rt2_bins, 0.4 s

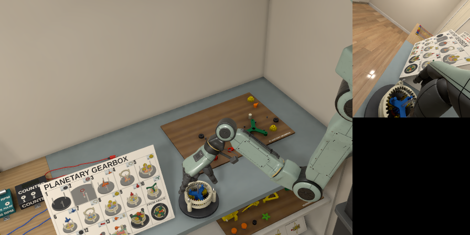R 337 404 100, 1 1 -100, -2 100 1, 83, tips 19 -14 147, 20 124 149, 7 52 93, -13 49 80. Base. Camera -620 694 1271, 75 -18 -64, -30 -95 -8

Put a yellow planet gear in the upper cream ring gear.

0 157 113 135 129 130 130 109 128 138 129 128 119 128 128 128 128 128 128 128 128 128 128
